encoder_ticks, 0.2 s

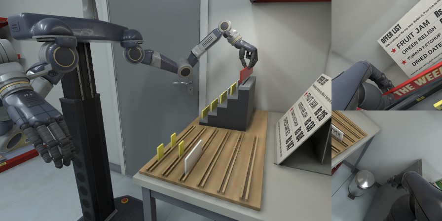R joints 105 45 -52 121 65 -101 -10, 320 -422 176, 0 0 -100, 100 0 0, 96, tips 15 -12 123, 21 106 124, 4 106 125, -13 107 122, -28 104 102. L joints 45 76 -27 62 42 -89 -12, 625 451 294, 8 4 -100, -100 1 -8, 1, tips 14 -36 124, 24 -52 126, 6 -54 125, -10 -42 56, -22 -42 51. Torso joints 616. Base. Camera 729 -638 378, -46 84 -29, 88 47 -3
3242,2557,1453,3428,2786,896,1929,96,15,-12,123,21,106,124,4,106,125,-13,107,122,-28,104,102,2557,2912,1743,2749,2529,1035,1909,1,14,-36,124,24,-52,126,6,-54,125,-10,-42,56,-22,-42,51,616,0,0,2048

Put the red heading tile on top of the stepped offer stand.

3242,2557,1453,3428,2787,896,1928,96,15,-12,123,21,106,124,4,106,125,-13,107,122,-28,104,102,2557,2912,1742,2750,2528,1035,1911,0,17,-48,120,22,-45,123,6,-50,123,-11,-42,56,-22,-42,51,616,0,0,2048
